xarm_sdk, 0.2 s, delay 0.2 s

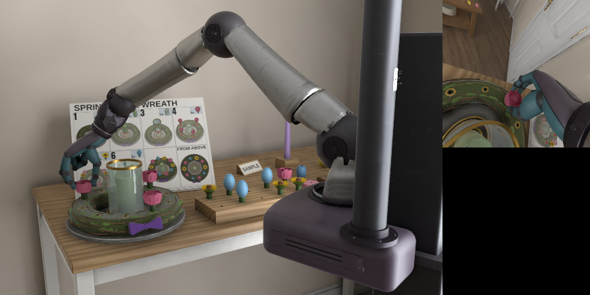R 710 170 897, -1 0 -100, 64 77 0, 32, tips 13 20 124, 25 67 125, 6 69 124, -10 43 56, -22 41 51. Base. Camera -349 844 1273, 64 -74 -23, -76 -65 -1
arm.set_servo_cartesian([710.2, 170.5, 897.5, -179.8, -0.3, 140.5])
arm.set_gripper_position(288)
arm.move_thumb(13.1, 20.4, 124.2)
arm.move_index(25.3, 67.1, 125.1)
arm.move_middle(6.2, 68.7, 124.3)
arm.move_ring(-10.3, 42.9, 55.8)
arm.move_little(-22.0, 41.4, 50.7)
base.move(0.0, 0.0, 0.0)

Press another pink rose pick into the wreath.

arm.set_servo_cartesian([711.3, 169.6, 914.8, -180.0, -0.1, 140.4])
arm.set_gripper_position(491)
arm.move_thumb(13.7, 6.0, 123.4)
arm.move_index(25.0, 83.4, 125.2)
arm.move_middle(6.1, 83.9, 125.0)
arm.move_ring(-9.8, 40.9, 58.4)
arm.move_little(-21.5, 39.9, 53.7)
base.move(-0.1, 0.0, 0.0)
